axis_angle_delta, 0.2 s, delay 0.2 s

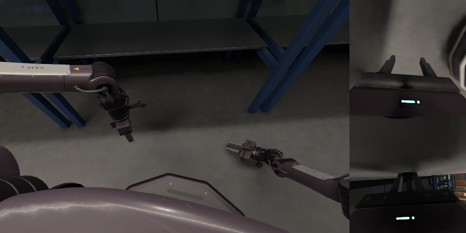R 524 -214 15, 33 80 -50, -92 38 0, 29. L 388 274 232, 0 0 -100, -85 -53 0, 68. Base. Camera 124 16 781, 57 13 -81, 21 -98 0

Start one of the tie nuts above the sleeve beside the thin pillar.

right position: 0.0 0.0 0.3; rotation: -0.70 -0.08 -0.71 0.7; gripper: 1.8
left position: 0.0 0.0 0.0
base: 0.0 0.0 0.0
